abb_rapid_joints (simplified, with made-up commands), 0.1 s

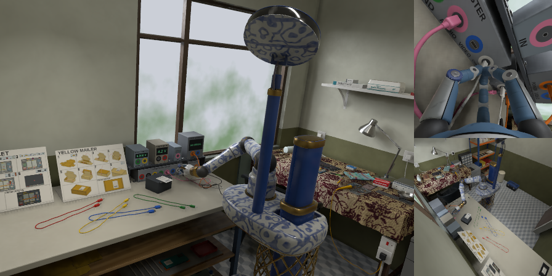R joints 36 88 52 96 -3 -57 4, 743 23 41, 94 -3 -33, 13 -88 46, 0, tips 0 -8 146, 3 2 143, -9 7 147. Torso joints 532. Base. Camera -875 1146 818, 75 -61 -26, -61 -79 9
MoveAbsJ [35.8,87.9,52.5,96.3,-2.5,-56.8,3.6], v10, fine, tool0;
g_MoveTo 0.0;
Set_thumb [0.0,-7.6,145.8];
Set_index [3.0,2.2,142.7];
Set_middle [-9.4,7.0,146.5];
Set_torso [531.7];
Set_base [0.0,0.0,0.0];

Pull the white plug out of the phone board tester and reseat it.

MoveAbsJ [35.8,88.2,52.4,95.8,-3.3,-56.7,3.9], v20, fine, tool0;
g_MoveTo 16.0;
Set_thumb [0.0,-18.7,146.3];
Set_index [16.6,9.8,146.2];
Set_middle [-15.9,9.0,146.0];
Set_base [0.1,-0.1,0.0];
